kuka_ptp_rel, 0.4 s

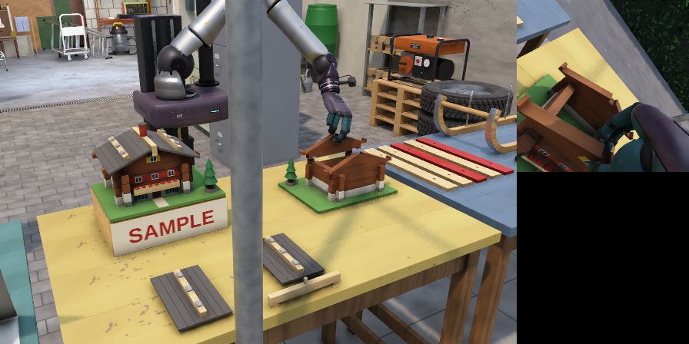R joints -79 46 -24 95 -35 39 86, 402 383 156, 0 -22 -98, 100 -1 0, 13, tips 15 32 124, 24 60 125, 6 59 125, -10 43 56, -22 42 51. Torso joints 792. Base. Camera 1502 -489 616, -81 44 -38, 48 88 0

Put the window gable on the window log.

PTP_REL {A1 -0.41, A2 1.41, A3 -0.23, A4 0.13, A5 -0.68, A6 -1.08, A7 0.46}
GRIP(0.0)
